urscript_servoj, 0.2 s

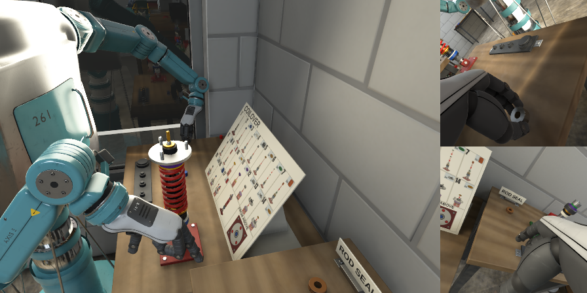R joints 16 17 -5 133 17 -102 23, 439 -220 920, 0 14 -99, 100 -4 0, 72, tips 15 -12 123, 16 105 124, 6 44 74. L joints 56 72 -94 61 137 -69 -136, 313 502 740, 0 0 -100, 18 98 0, 21, tips 15 -28 124, 24 -64 126, 6 -63 125. Torso joints 303. Base. Camera 573 -535 1329, -10 85 -51, 99 12 0
servoj([0.2873, 0.2891, -0.0857, 2.3296, 0.2984, -1.7731, 0.4015]) # right
rq_move(64) # right
set_thumb([0.015, -0.012, 0.123]) # right
set_index([0.016, 0.105, 0.124]) # right
set_middle([0.006, 0.044, 0.074]) # right
servoj([0.9794, 1.2602, -1.6324, 1.0638, 2.3952, -1.2028, -2.3655]) # left
rq_move(200) # left
set_thumb([0.015, -0.028, 0.124]) # left
set_index([0.024, -0.064, 0.126]) # left
set_middle([0.006, -0.063, 0.125]) # left
set_torso([0.303])
set_base([0.000, 0.000, 0.0000])

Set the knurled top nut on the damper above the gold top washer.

rq_move(65) # right
set_index([0.016, 0.106, 0.124]) # right
servoj([1.0369, 1.3484, -1.6065, 1.1963, 2.3405, -1.2244, -2.2705]) # left
rq_move(239) # left
set_thumb([0.017, -0.044, 0.120]) # left
set_index([0.023, -0.056, 0.124]) # left
set_middle([0.006, -0.057, 0.123]) # left
